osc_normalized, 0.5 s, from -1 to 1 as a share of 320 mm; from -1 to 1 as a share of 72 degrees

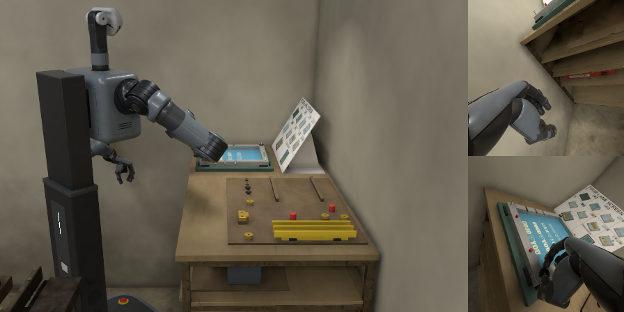R 481 -83 940, 0 0 -100, 99 -13 0, 7, tips 17 29 108, 25 59 109, 6 45 65, -13 42 58. L 290 261 788, 1 0 -100, -100 0 -1, 30, tips 17 -24 124, 26 -70 125, 6 -70 125, -13 -41 66. Base. Camera -865 -1546 1597, 69 65 -31, 69 -72 1

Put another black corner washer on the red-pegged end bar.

[-0.002, 0.000, -0.039, 0.000, 0.000, 0.000, 1.00, 0.000, 0.000, 0.000, 0.000, 0.000, 0.000, 0.000, 0.000, 0.000, 0.000, 0.000, 0.000, 0.000, 0.000, 0.000, 0.000, 0.000, 0.000, 0.38, 0.000, 0.000, 0.000, 0.000, 0.000, 0.000, 0.000, 0.000, 0.000, 0.000, 0.000, 0.000, 0.000, 0.000, 0.000]
